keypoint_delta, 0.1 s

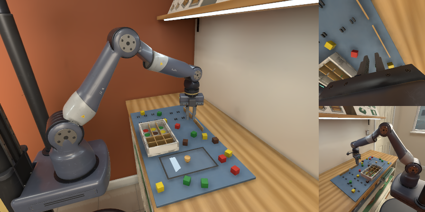R 136 430 781, -1 100 0, 100 1 -4, 20. Base. Camera 509, -2 42 91, 100 5 0

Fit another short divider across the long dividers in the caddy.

R525500515501500494501499506 B500500500
